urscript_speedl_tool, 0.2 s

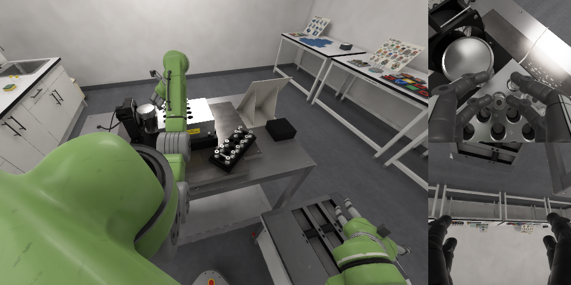R 439 505 152, 69 57 44, -53 0 85, 126, tips 18 -74 147, 18 74 147, -18 74 147, -18 -74 147. L -253 439 683, -47 84 28, 50 0 86, 28, tips 18 22 147, 18 -22 146, -18 -18 145, -18 17 145. Base. Head 42 46. Camera 1683, 0 72 69, 100 0 0

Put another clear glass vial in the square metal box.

speedl(in_tool([0.000, 0.000, 0.000, 0.00, 0.00, 0.00]), a=5) # right
rq_move(0) # right
set_thumb([0.000, 0.000, 0.000]) # right
set_index([0.000, 0.000, 0.000]) # right
set_middle([0.000, 0.000, 0.000]) # right
set_ring([0.000, 0.000, 0.000]) # right
speedl(in_tool([0.017, 0.000, -0.098, -0.04, 0.00, 0.08]), a=5) # left
rq_move(199) # left
set_thumb([0.000, 0.000, 0.000]) # left
set_index([0.000, 0.000, 0.000]) # left
set_middle([0.000, -0.011, 0.010]) # left
set_ring([0.000, 0.010, 0.010]) # left
set_base([0.000, 0.000, 0.00])
set_head([0.00, 0.00])
